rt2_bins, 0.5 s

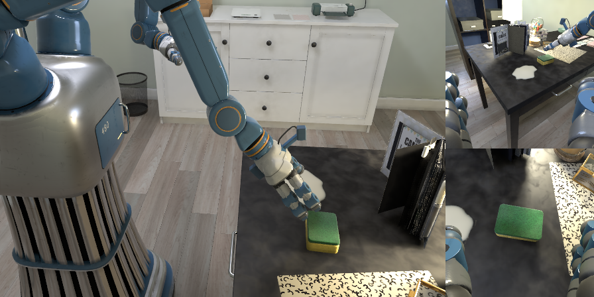R 657 -228 893, 72 -2 -70, 3 -100 6, 115, tips 0 -72 116, 15 70 117, -15 70 117. L 374 215 1011, 81 -57 -13, -56 -82 8, 115, tips 0 72 116, 15 -71 117, -15 -71 117. Camera 546 -844 1357, -7 85 -53, 100 8 0

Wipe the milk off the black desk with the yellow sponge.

0 129 129 124 127 129 127 0 128 128 128 128 128 128 128 128 128 128 128 128 128 128 128 0 128 128 128 128 128 128 128 128 128
